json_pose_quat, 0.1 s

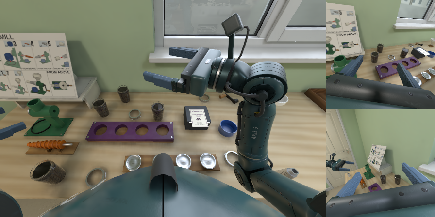R 399 1 417, 51 86 -7, 86 -50 10, 110. L 324 433 290, 86 -41 -32, -46 -88 -11, 92. Base. Head 0 47. Camera 109 0 563, 68 0 -73, 0 -100 0
{"right": {"position": [0.399, 0.001, 0.417], "rotation": [0.307, -0.615, -0.395, -0.609], "gripper": 0.110}, "left": {"position": [0.324, 0.433, 0.290], "rotation": [0.095, 0.781, -0.224, 0.575], "gripper": 0.092}, "base": [0.000, 0.000, 0.000], "head": [0.000, 0.819]}

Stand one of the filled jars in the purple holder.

{"left": {"position": [0.295, 0.437, 0.258], "rotation": [0.081, 0.826, -0.212, 0.516]}, "head": [0.002, 0.818]}
